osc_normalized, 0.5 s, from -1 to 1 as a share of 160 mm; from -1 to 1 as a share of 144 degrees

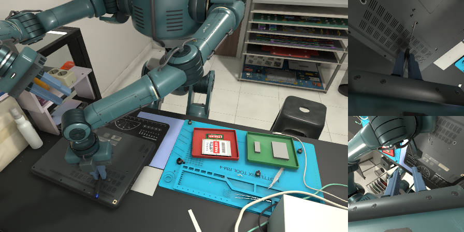R 506 -108 298, -33 52 -79, 42 -66 -62, 28. L 561 -27 63, -1 0 -100, -43 90 1, 10. Base. Camera 824 327 625, -69 -28 -67, -35 94 -3

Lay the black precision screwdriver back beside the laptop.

[0.000, 0.000, 0.000, 0.000, 0.000, 0.000, 0.49, -0.003, -0.002, -0.023, 0.000, 0.002, 0.001, 1.00, 0.000, 0.000, 0.000]
